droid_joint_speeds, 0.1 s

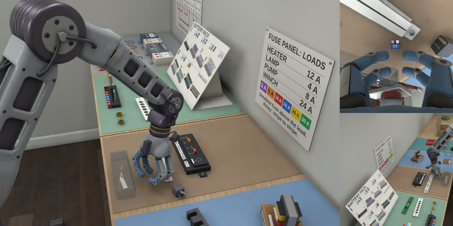R joints 34 30 109 -2 58 86, 677 -260 24, -25 14 -96, -48 -88 0, 23, tips 18 -20 131, 18 19 131, -18 19 131, -18 -18 131. Torso joints 342. Base. Camera 13 -491 681, 83 21 -52, 24 -97 -1

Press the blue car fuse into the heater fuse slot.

[0.00, 0.00, 0.02, 0.00, -0.02, 0.00, 0.83, 0.000, 0.000, 0.000, 0.000, 0.000, 0.000, 0.000, 0.000, 0.000, 0.000, 0.000, 0.000, 0.000, 0.000, 0.000, 0.00]
